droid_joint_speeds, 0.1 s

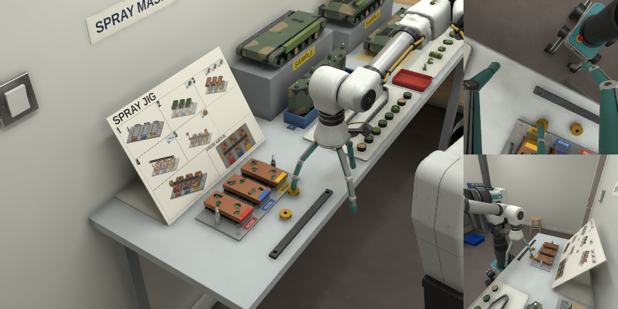R joints 112 46 -117 139 91 -75 -7, 404 -138 832, -7 -5 -100, -12 99 -4, 175, tips 0 -97 199, 84 48 199, -85 50 199. Torso joints 283. Base. Camera -201 721 1745, 60 -52 -61, -69 -72 -5

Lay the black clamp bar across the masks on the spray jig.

[0.02, 0.28, -0.05, -0.01, -0.03, -0.07, -0.27, 0.00, 0.000, 0.000, 0.000, 0.000, 0.000, 0.000, 0.009, -0.011, 0.003, 0.000, 0.000, 0.000, 0.00]
